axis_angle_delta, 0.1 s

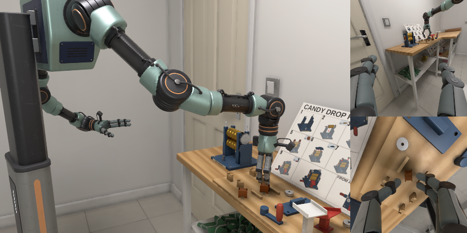R 479 -569 915, 1 0 -100, -92 -38 -1, 32, tips 0 -25 146, 12 24 147, -12 24 147. L 373 225 931, 44 -90 -2, -88 -43 -19, 126, tips 0 75 145, 12 -74 147, -12 -74 147. Base. Camera -316 -1098 1339, 60 76 -23, 78 -62 -2

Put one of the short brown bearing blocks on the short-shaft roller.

right position: 0.0 0.0 -1.9; rotation: 0.38 0.92 0.01 0.1; gripper: 3.2; thumb: 0.0 0.0 0.0; index: 0.0 0.0 0.0; middle: 0.0 0.0 0.1
left position: 0.0 0.0 0.0
base: 0.0 0.0 0.0
